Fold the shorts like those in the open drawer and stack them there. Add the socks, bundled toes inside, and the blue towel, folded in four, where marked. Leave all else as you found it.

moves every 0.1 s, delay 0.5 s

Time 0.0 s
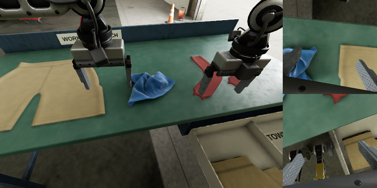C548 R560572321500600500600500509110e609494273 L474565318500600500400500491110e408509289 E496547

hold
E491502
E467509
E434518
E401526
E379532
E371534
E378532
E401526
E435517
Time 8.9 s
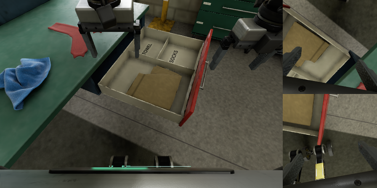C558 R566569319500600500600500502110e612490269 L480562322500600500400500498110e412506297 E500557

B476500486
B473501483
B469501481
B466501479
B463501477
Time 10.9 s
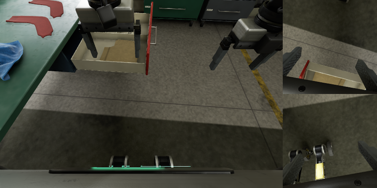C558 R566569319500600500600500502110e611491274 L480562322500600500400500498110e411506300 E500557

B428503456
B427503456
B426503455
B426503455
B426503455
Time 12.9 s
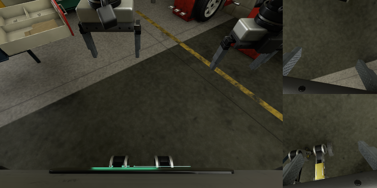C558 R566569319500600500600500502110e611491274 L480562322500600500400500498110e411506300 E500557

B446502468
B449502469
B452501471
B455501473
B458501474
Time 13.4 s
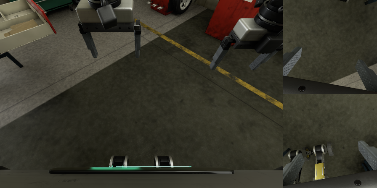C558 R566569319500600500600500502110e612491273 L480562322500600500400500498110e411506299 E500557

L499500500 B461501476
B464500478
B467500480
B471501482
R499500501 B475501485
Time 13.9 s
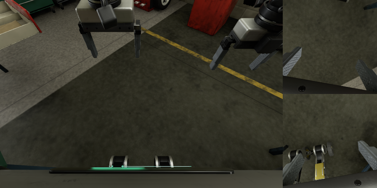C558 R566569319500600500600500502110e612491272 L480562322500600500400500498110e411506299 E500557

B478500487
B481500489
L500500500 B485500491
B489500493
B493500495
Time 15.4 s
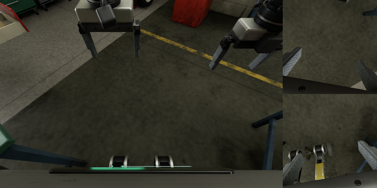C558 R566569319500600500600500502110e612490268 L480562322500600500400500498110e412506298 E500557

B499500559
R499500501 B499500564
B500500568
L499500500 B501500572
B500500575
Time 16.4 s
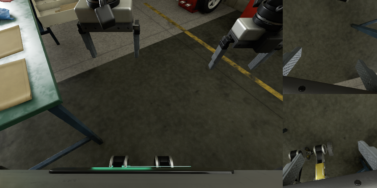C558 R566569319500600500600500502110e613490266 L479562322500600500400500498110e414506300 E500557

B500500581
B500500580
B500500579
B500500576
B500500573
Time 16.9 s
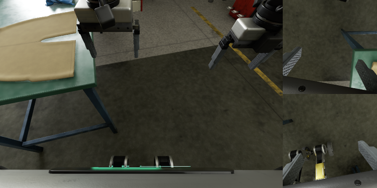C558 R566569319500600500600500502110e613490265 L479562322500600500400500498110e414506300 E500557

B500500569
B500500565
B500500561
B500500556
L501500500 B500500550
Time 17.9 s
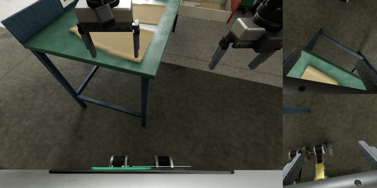C558 R566569319500600500600500502110e612490269 L480562322500600500400500498110e412506297 E500557

R501500500 L501500500 B500500510
hold
hold
hold
hold
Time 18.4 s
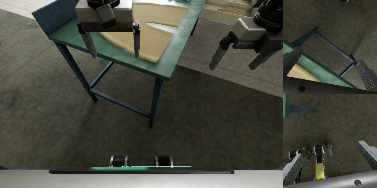C558 R566569319500600500600500502110e612490268 L480562322500600500400500498110e412506298 E500557

hold
B500500505
B500500515
B500500529
L499500500 B500500543
R499500501 B500500554
L499500500 B500500562
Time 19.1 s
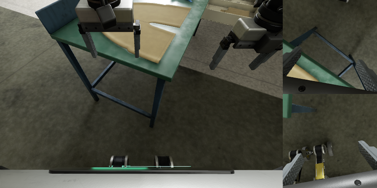C558 R566569319500600500600500502110e612490269 L480562322500600500400500498110e412506297 E500557

R499500500 B500500568
B500500572
B500500573
B500500570
B500500565
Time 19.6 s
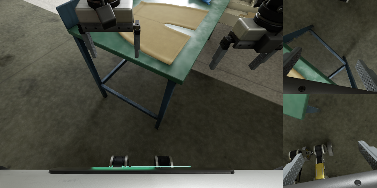C558 R566569319500600500600500502110e612490269 L480562322500600500400500498110e412506297 E500557

B500500558
B500500549
B500500537
B500500523
R501500500 L501500500 B500500510
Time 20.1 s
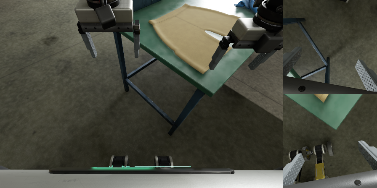C558 R566569319500600500600500502110e612490269 L480562322500600500400500498110e412506297 E500557

R502500499 B505500502
L501500500 B515500499
B528500499
B539500499
B548500499
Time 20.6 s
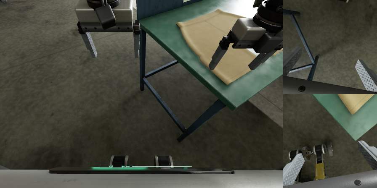C558 R566569319500600500600500502110e612490269 L480562322500600500400500498110e412506297 E500557

B555500499
B560500499
B563500499
B563500498
B562500498
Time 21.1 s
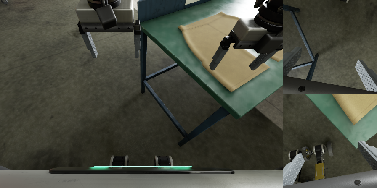C558 R566569319500600500600500502110e612491269 L480562322500600500400500498110e412506298 E500557

B558500499
B552500499
B544500499
B535500499
B524500500
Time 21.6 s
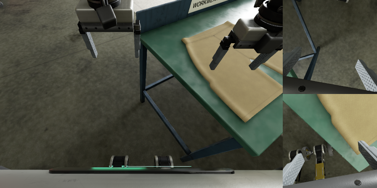C558 R566569319500600500600500502110e612490272 L480562322500600500400500498110e412506301 E500557

B513500500
B504500496
B501500483
B504499466
B507499451
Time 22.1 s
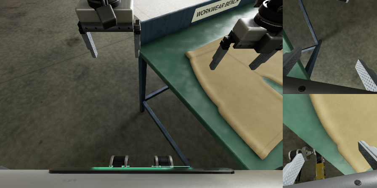C558 R566569319500600500600500502110e612490269 L480562322500600500400500498110e412506298 E500557

L502500501 B509500442
R501500499 L501500500 B510500437
B510500438
B508500445
B506500458
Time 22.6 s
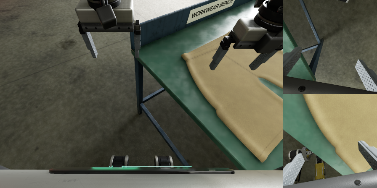C558 R566569319500600500600500502110e612490269 L480562322500600500400500498110e412506298 E500557

R499499500 B504499473
L499500500
R499500501 L499500500 B500500499
B500500499
B501500496
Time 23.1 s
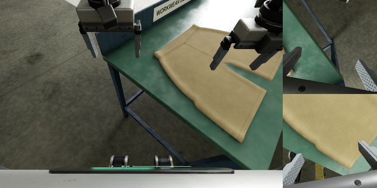C558 R566569319500600500600500502110e612491268 L480562322500600500400500498110e412506297 E500557

B501500495
B501500493
B501500492
B501500490
B502500489
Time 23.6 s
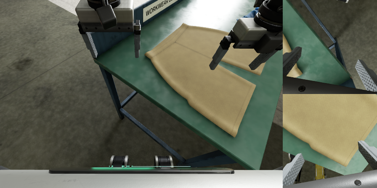C558 R566569319500600500600500502110e612490269 L480562322500600500400500498110e412506298 E500557

B502500488
B502500487
B502500486
B502500486
B502500485
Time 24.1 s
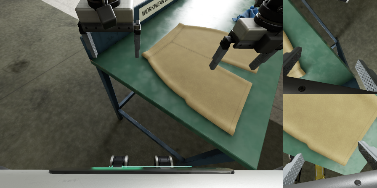C558 R566569319500600500600500502110e612490268 L480562322500600500400500498110e412506298 E500557

B502500484
B502500483
B503500483
B503500483
B503500483
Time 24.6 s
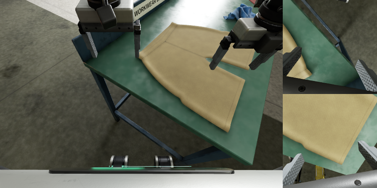C558 R566569319500600500600500502110e612490269 L480562322500600500400500498110e412506297 E500557

B502500483
B502500483
B502500483
B503500483
B503500484
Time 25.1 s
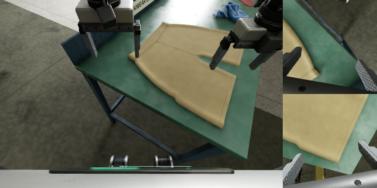C558 R566569319500600500600500502110e612490268 L480562322500600500400500498110e412506298 E500557

B502500485
B502500486
B502500487
B502500488
B501500489
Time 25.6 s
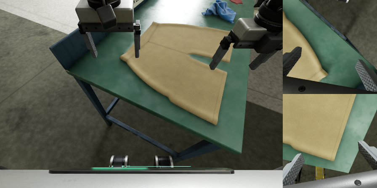C558 R566569319500600500600500502110e612490269 L480562322500600500400500498110e412506297 E500557

B501500490
B501500491
B501500492
B501500494
B501500495
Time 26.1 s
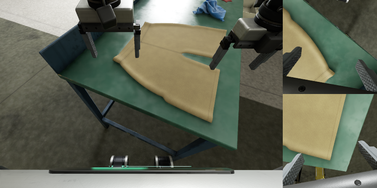C558 R566569319500600500600500502110e612490268 L480562322500600500400500498110e412506297 E500557

hold
B500500498
hold
hold
hold
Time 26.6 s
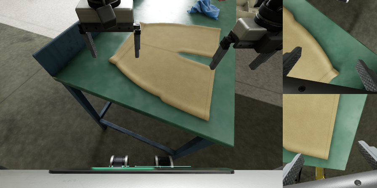C558 R566569319500600500600500502110e612490268 L480562322500600500400500498110e412506298 E500557

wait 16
R502500500500501500500
R505499499500503500500
R508498498501506499500
R511498498501508499500
R514497497501510499500e504499489
R516498496501513500500e505498486
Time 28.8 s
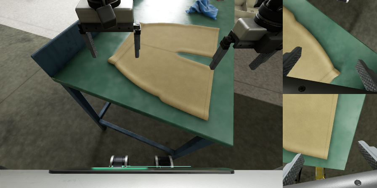C558 R566569319500600500600500502110e612490269 L480562322500600500400500498110e412506297 E500557

R517497495501515500500e507500485
R519498493501516500500e508502483
R520499492501518500500e508504481
R520499491501519500500e509506480
R519500490501521501500e510508479
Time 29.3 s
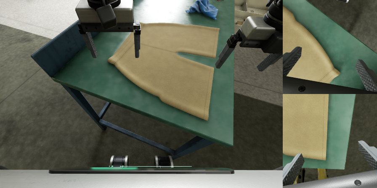C558 R571568318501600501599499490110e614491264 L480562322500600500400500498110e412506297 E500557

R518502488501522502500e510510478
R516505487500522503500e510513479
R512506487500523504500
R508508488500523505500
R504510488499522506500e509521484
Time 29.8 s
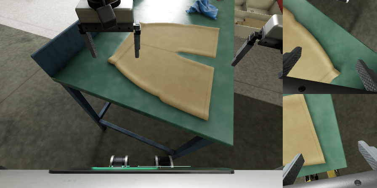C558 R582567315501600503591500458110e619492255 L480562322500600500400500498110e412506297 E500557

R500511489498522506500e509524487
R496512490497522506500e508525490
R492513492497520507500e506526494
R487513493497519507500e505527497
R483512495496518507500e505528500
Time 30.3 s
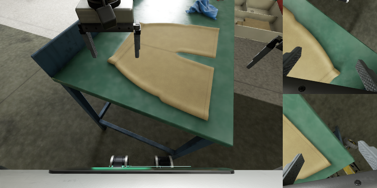C558 R590570308496600505564506424110e625500243 L480562322500600500400500498110e412506297 E500557

R479511497495516507500e504527505
R477511498495514505500e503525510
R475509499495513504500e501523512
R474507499495512504500e500521514
R474506499495510503500e499520518
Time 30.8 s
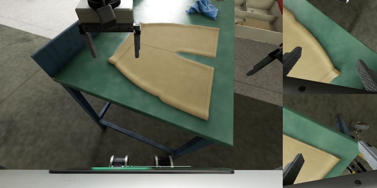C558 R586577303484599503528508404110e629514238 L480562322500600500400500498110e412506297 E500557

R475504500496509501500e498516521
R476503501496508499500e497508523
R477501500496508498500e497504523
R480500499497507497500e495502523
R483500499498506496500e495502521
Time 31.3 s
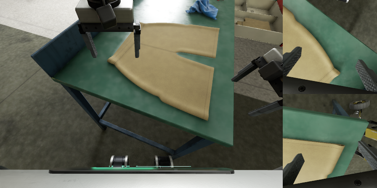C558 R574582301475597499501500400110e630528244 L480562322500600500400500498110e412506297 E500557

R485500500498506496500e494496522
R488500500498506495500e495493520
R490498499499505494500e494494519
R493498499500505494500e493494517
R495499500501505494500e494492515
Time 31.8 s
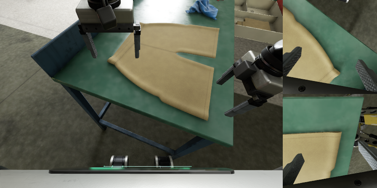C558 R561583301477597496485492401110e628533256 L480562322500600500400500498110e412506297 E500557

R496499500501504494500e495491514
R498499500501504494500e495492512
R499499500501504495500e496491509 Le501498500
R500499500501503496500
R500499500501502497500e497495505
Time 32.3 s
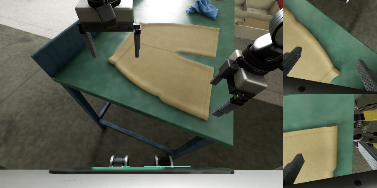C558 R554583301487599496474493404110e624530267 L480562322500600500400500498110e412506297 E500557

R500499501501502497500
hold
hold
hold
R500499500500500500497 L498500506500496500497
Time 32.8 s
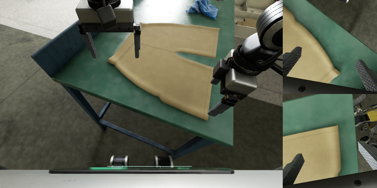C558 R553582301497600499466498406110e621526272 L480562322500600500400500498110e412506297 E500557

R500500499500500500492 L496501513500492500492
L495502519500489500500
R499501499500500500495 L494503523500486500495
L493504524500485500500
R499501500500500500495e499497501 L494506523500485500495
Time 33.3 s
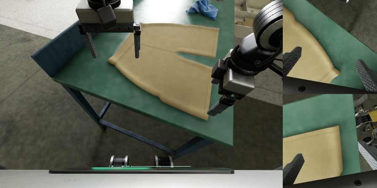C558 R553582301500600500464500407110e620525274 L480562322500600500400500498110e412506297 E500557

R499502499 L494507521500485500500
R499502499500500500495 L494508520501485500495
R499502499 L495509520501485500500
R499503499500500500495 L495511519500485500495
R498503500 L495512518500485500500
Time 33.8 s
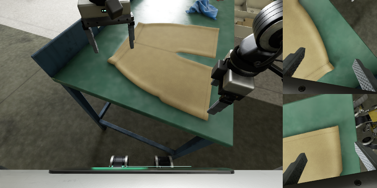C558 R553583300500600500464500407092e620524274 L476564333500600500404500473092e413508299 E500557

R498504499500500500495 L496513517500485500495
R499504499 L496515515500485500500
R499504499500500499495 L496515514501485500495
R499505499 L496516514501485500500
R499506499500500500495 L496517513500485500495
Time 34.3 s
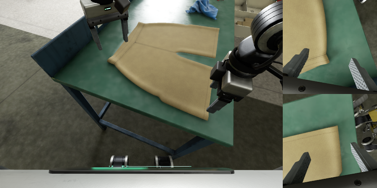C558 R552584300500600500464500407082e620524275 L473568344500600500416500446082e416511301 E500557

R499506499 L497518512500485500500
R498506500500500500495 L497519511500484500495
R498507500 L497519510500485500500
R498508499 L497521509501486500500
R499511499 L498523508501488500500
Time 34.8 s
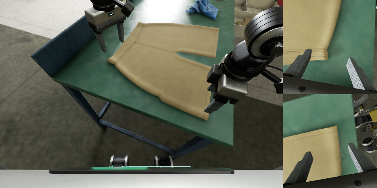C558 R552586300501600500464501407072e619525276 L471576352500600500433500426072e418515303 E500557

R499516499 L498526507500492500500
R498523500 L499529505
R498527500500500500497 L499529504500499500497
R499524499 L499524502500500500497e505509501
R500517499 L499517501
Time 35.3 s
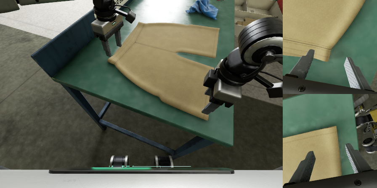C558 R551590299501600500464500407062e619527277 L469587358500600500457500410062e421520304 E500557

R500509500 L500509501
hold
hold
hold
hold
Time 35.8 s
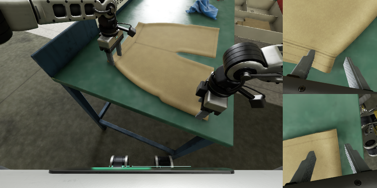C558 R550602299501600500464500407059e617532278 L468602360500600500464500407059e425528306 E500557

hold
R500500500 L500501500
R500501500 L500502500
R500502500 L500503500
R500503500 L500503500
R500503500 L500504500
R500502500 L500504500
L500503500
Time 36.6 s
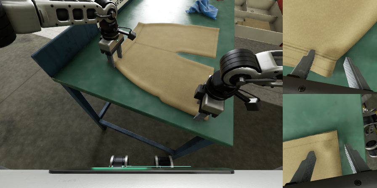C558 R550604299501600500464500407059e617533279 L468604361500600500464500407059e425529306 E500557

R500502500 L500503500
L500503500
R500503500
R500503500
R500502500 L500503499
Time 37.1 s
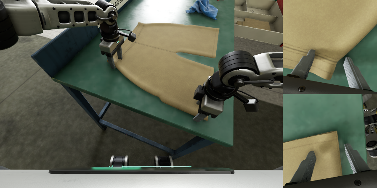C558 R550605299501600500464500407059e617534279 L468606361500600500464500407059e426530306 E500557

R500502500500500500493 L500503499500500500494
hold
hold
hold
R500502500
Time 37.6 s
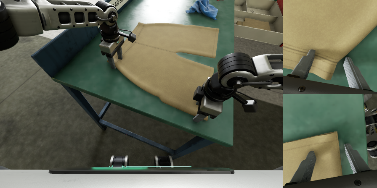C558 R550606299501600500464501407059e617534279 L468606361500600500464500407059e426530306 E500557

hold
R500503499
L499502499499500501497
L499503499499500501496
L499503499499500500509
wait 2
R500503500498500501493 L500503500499500501492
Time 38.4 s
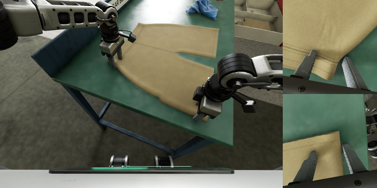C558 R550607299501600501464501407052e617534279 L468606361500600501464501407053e425530306 E500557

hold
R500503499499500500500
L499503499
hold
L499504499
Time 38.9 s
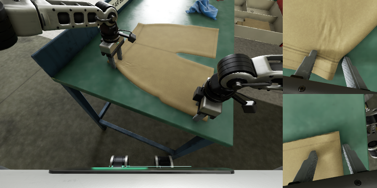C558 R550607299501600501464502407052e617534279 L468606361501600501464501407052e425530306 E500557

R500502499
hold
R500503499
L499503499
hold
L499504499
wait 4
R500502499
hold
R500503499
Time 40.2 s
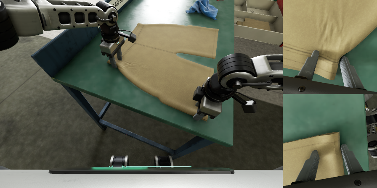C558 R550607299501600501464501407045e617534279 L468606361500600501464501407044e426530306 E500557

L499503499
hold
L499504499
hold
hold
hold
hold
hold
hold
hold
hold
hold
R500502499
L499503499
hold
R500503500 L499504499
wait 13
R500502499
hold
R500503500499500500490 L499504499499500500492
R500503500499500500490
hold
hold
R500503499499500500494 L499504499499499501493
hold
hold
hold
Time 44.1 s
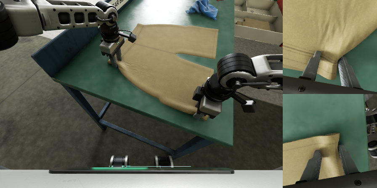C558 R550607299501600501464501407036e617534279 L468606361500600501464501407036e425530306 E500557

R501503499499500501492 L499503499498500500492
hold
L499504499
hold
R500503499499500499492 L499504499500500500492
hold
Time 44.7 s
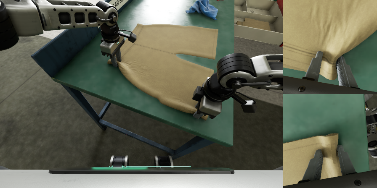C558 R550607299501600501464501407022e617534279 L468606361500600501464501407022e426530306 E500557

R501503499499500500500 L498504499499500501500
R501502499
R501502499499500500492 L499505499499500501494
R501503499499500500493
L498504498499500500500
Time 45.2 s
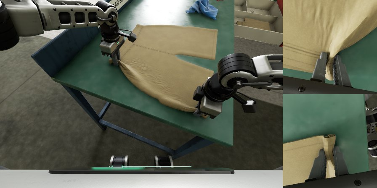C558 R550607299501600501464501407015e617534279 L468606361501600501464501407014e425530306 E500557

R500503500
R500503500499500500494 L499505499499500500495
L499505500499500501495
hold
hold
